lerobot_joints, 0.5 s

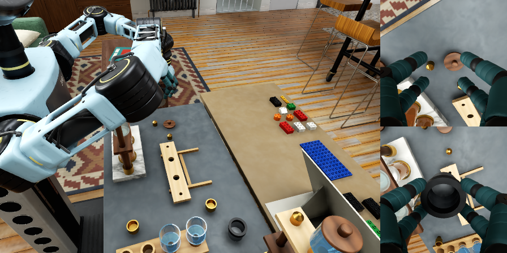R joints 119 6 -97 89 117 -80 101, 398 88 282, 5 11 -99, 94 -34 1, 39, tips 19 -28 130, 19 27 131, -19 27 131, -19 -27 131. L joints 112 63 -116 109 -82 81 16, 452 283 150, 0 0 -100, 89 -46 0, 38, tips 18 27 131, 19 -27 131, -19 -27 131, -19 28 131. Torso joints 583. Base. Camera 324 -601 731, 20 72 -67, 97 -25 2
{"right_j1.pos": 119.3, "right_j2.pos": 5.6, "right_j3.pos": -96.8, "right_j4.pos": 89.1, "right_j5.pos": 117.2, "right_j6.pos": -80.4, "right_j7.pos": 100.9, "right_grip.pos": 34, "right_thumb_x.pos": 19.1, "right_thumb_y.pos": -27.6, "right_thumb_z.pos": 130.5, "right_index_x.pos": 18.6, "right_index_y.pos": 27.1, "right_index_z.pos": 130.6, "right_middle_x.pos": -18.6, "right_middle_y.pos": 27.1, "right_middle_z.pos": 130.8, "right_ring_x.pos": -18.6, "right_ring_y.pos": -27.1, "right_ring_z.pos": 131.0, "left_j1.pos": 112.1, "left_j2.pos": 62.8, "left_j3.pos": -115.9, "left_j4.pos": 109.0, "left_j5.pos": -82.5, "left_j6.pos": 81.1, "left_j7.pos": 16.3, "left_grip.pos": 34, "left_thumb_x.pos": 18.5, "left_thumb_y.pos": 27.3, "left_thumb_z.pos": 131.3, "left_index_x.pos": 18.6, "left_index_y.pos": -27.2, "left_index_z.pos": 131.0, "left_middle_x.pos": -18.6, "left_middle_y.pos": -27.3, "left_middle_z.pos": 131.2, "left_ring_x.pos": -18.6, "left_ring_y.pos": 27.6, "left_ring_z.pos": 130.8, "t1.pos": 582.9, "forward.pos": 0.0, "left.pos": 0.0, "turn_left.pos": 0.0}

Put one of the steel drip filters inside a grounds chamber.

{"right_j1.pos": 124.6, "right_j2.pos": -0.9, "right_j3.pos": -89.0, "right_j4.pos": 100.9, "right_j5.pos": 121.6, "right_j6.pos": -78.0, "right_j7.pos": 110.5, "right_grip.pos": 21, "right_thumb_x.pos": 18.8, "right_thumb_y.pos": -22.1, "right_thumb_z.pos": 129.5, "right_index_x.pos": 18.6, "right_index_y.pos": 18.1, "right_index_z.pos": 128.6, "right_middle_x.pos": -18.6, "right_middle_y.pos": 17.5, "right_middle_z.pos": 128.8, "right_ring_x.pos": -18.6, "right_ring_y.pos": -17.6, "right_ring_z.pos": 129.0, "left_j1.pos": 112.1, "left_j2.pos": 62.7, "left_j3.pos": -115.9, "left_j4.pos": 109.0, "left_j5.pos": -82.5, "left_j6.pos": 81.1, "left_j7.pos": 16.4, "left_grip.pos": 35, "left_thumb_x.pos": 18.4, "left_thumb_y.pos": 27.5, "left_thumb_z.pos": 131.4, "left_index_x.pos": 18.6, "left_index_y.pos": -27.5, "left_index_z.pos": 131.1, "left_middle_x.pos": -18.6, "left_middle_y.pos": -27.6, "left_middle_z.pos": 131.2, "left_ring_x.pos": -18.6, "left_ring_y.pos": 27.9, "left_ring_z.pos": 130.9, "t1.pos": 583.2, "forward.pos": -0.1, "left.pos": 0.0, "turn_left.pos": 0.0}
